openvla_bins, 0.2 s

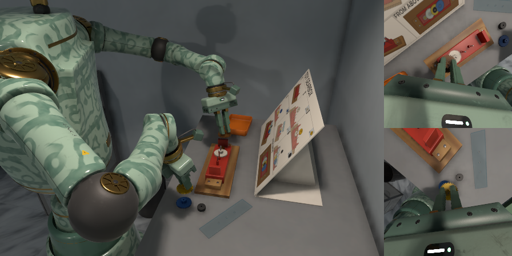R -19 154 782, 28 72 64, 64 36 -68, 13. L 112 6 954, 21 96 20, -89 28 -36, 12. Base. Camera 623, -6 -86 -51

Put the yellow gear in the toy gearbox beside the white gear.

146 100 145 127 124 126 1 141 111 155 127 109 114 0 128 128 128
